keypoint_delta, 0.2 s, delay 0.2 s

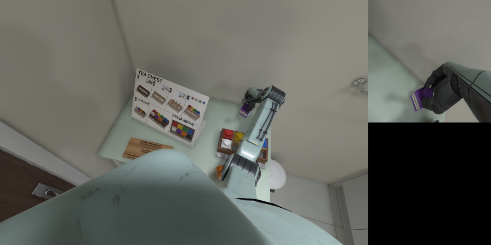R 348 758 603, 1 100 4, 12 -4 99, 25, tips 19 33 149, 31 77 150, 8 77 150, -13 50 68. Base. Head 62 57. Camera 893, 0 84 55, 100 0 0

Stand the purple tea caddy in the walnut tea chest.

R499496498501500514497501484t501510498i498495498m500495498r499502499 B500500500 E500500
